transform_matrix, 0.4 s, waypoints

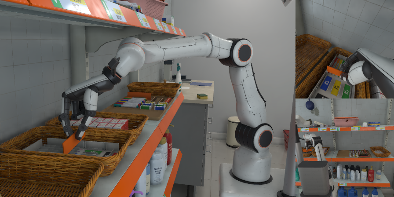R 623 446 84, 4 29 -96, 100 4 5, 0, tips 21 57 176, 34 76 178, 9 76 178, -14 61 79, -31 60 72. Base. Camera 224 1214 357, 22 -96 -19, -97 -23 1
matrix: -0.049 0.998 0.040 0.623 0.956 0.035 0.290 0.446 0.288 0.052 -0.956 0.084; gripper: 0.000; thumb: 0.021 0.057 0.176; index: 0.034 0.076 0.178; middle: 0.009 0.076 0.178; ring: -0.014 0.061 0.079; little: -0.031 0.060 0.072
base: 0.000 0.000 0.000

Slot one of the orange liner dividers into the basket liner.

matrix: -0.049 0.998 0.039 0.624 0.956 0.035 0.290 0.448 0.288 0.052 -0.956 0.078; thumb: 0.022 0.071 0.171; index: 0.032 0.069 0.175; middle: 0.009 0.069 0.174; ring: -0.014 0.061 0.080
